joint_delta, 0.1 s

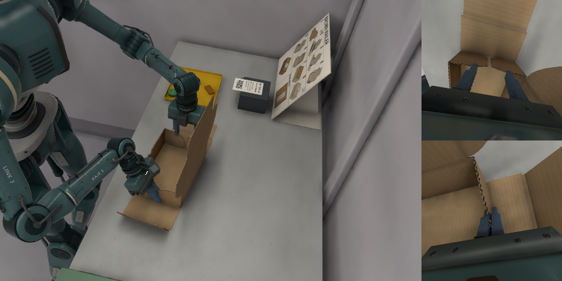R joints 20 27 -62 106 0 -84 77, 413 -120 23, 51 -12 -85, -24 -97 0, 3. L joints 43 21 -55 88 45 -96 126, 469 104 83, 4 -1 -100, 97 -24 4, 58. Torso joints 495. Base. Camera 552 -803 1016, 0 69 -72, 99 9 8

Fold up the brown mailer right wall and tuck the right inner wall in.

R495506498495495519503497 L494496494476502509490503 T499 B500500500
